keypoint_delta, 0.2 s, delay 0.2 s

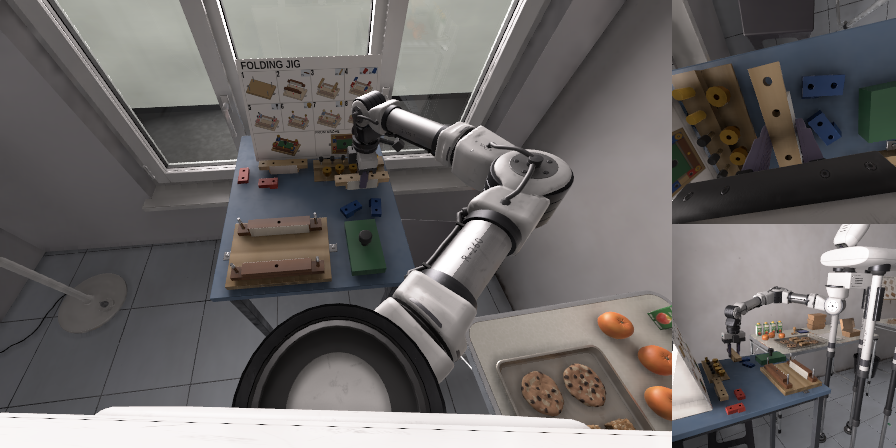R 77 557 555, 0 100 1, 12 1 -99, 32. Base. Head 1 55. Camera 619, 0 82 58, 100 0 0

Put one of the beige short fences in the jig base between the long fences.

R468441448515500483481500514 B500500500
